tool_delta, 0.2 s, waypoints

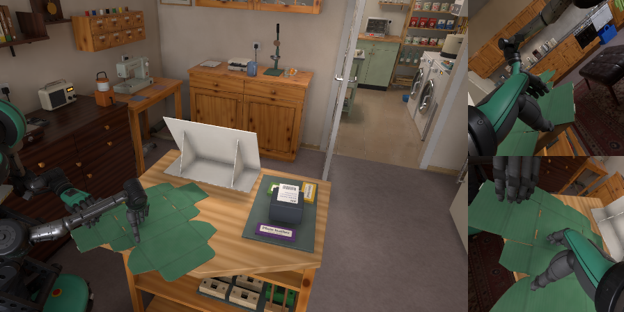R -312 763 804, 6 99 -16, -36 17 92, 96, tips 15 -12 123, 21 106 124, 4 104 126, -13 107 122, -28 104 102. L -488 755 819, 43 86 -29, -71 52 49, 64, tips 2 3 122, 21 -76 125, 4 -76 125, -13 -77 122, -28 -79 109. Base. Camera 791, 2 49 87, 100 -3 0

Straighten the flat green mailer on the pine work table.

R497499505501501500500t501500500i500500500m501502499r500500500 L519476527503497494465t519463500i500500500m500499500r500500500 B500500500
